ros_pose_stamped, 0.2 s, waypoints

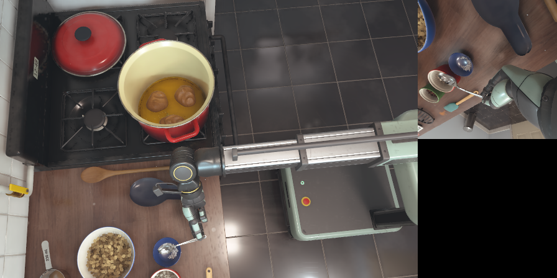R 760 169 96, -19 96 -21, 3 -21 -98, 0, tips 14 40 124, 24 50 126, 5 52 125, -11 43 56. Camera 739 177 1059, -4 -29 -96, -100 10 1
pose: {position: {x: 0.7600, y: 0.1689, z: 0.0963}, orientation: {x: -0.774, y: -0.071, z: 0.064, w: 0.626}}
gripper: {position: 0.0000}
thumb: {thumb_x: 0.0141, thumb_y: 0.0399, thumb_z: 0.1240}
index: {index_x: 0.0237, index_y: 0.0501, index_z: 0.1256}
middle: {middle_x: 0.0055, middle_y: 0.0524, middle_z: 0.1252}
ring: {ring_x: -0.0107, ring_y: 0.0428, ring_z: 0.0555}

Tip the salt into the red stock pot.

pose: {position: {x: 0.7640, y: 0.2086, z: 0.1463}, orientation: {x: -0.709, y: 0.125, z: -0.154, w: 0.677}}
thumb: {thumb_x: 0.0166, thumb_y: 0.0569, thumb_z: 0.1172}
index: {index_x: 0.0209, index_y: 0.0402, index_z: 0.1215}
middle: {middle_x: 0.0054, middle_y: 0.0435, middle_z: 0.1202}
ring: {ring_x: -0.0102, ring_y: 0.0424, ring_z: 0.0557}
